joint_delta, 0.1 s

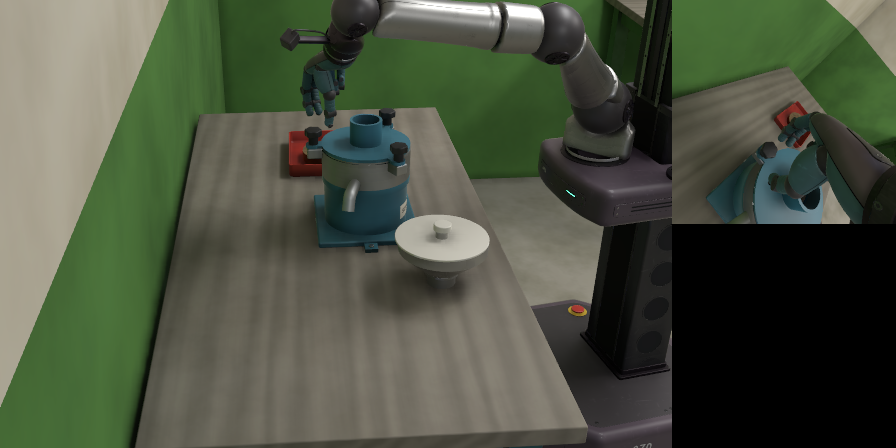R joints -38 53 -62 45 10 92 76, 659 52 227, -1 0 -100, 16 -99 -1, 49, tips 14 15 124, 24 78 125, 7 78 125, -10 41 63, -22 40 56. Torso joints 490. Base. Camera 996 1455 784, -22 -85 -48, -97 25 0

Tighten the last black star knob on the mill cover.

R401407505662460333354499t501501500i499500500m500500500r500500501l500500501 B500500500
